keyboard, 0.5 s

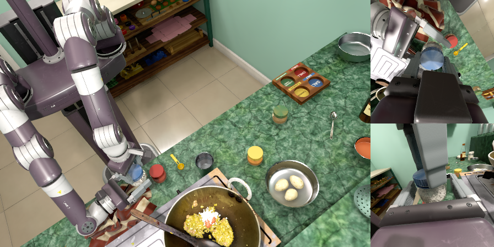R -303 855 432, 72 0 69, 69 0 -72, 86. L -310 820 426, 0 100 0, 38 0 93, 57. Base. Camera 1050, -13 80 59, 99 16 0

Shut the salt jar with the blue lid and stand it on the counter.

R> a81 r9 s46 e3 L> d39 f19 w94 q10 x10
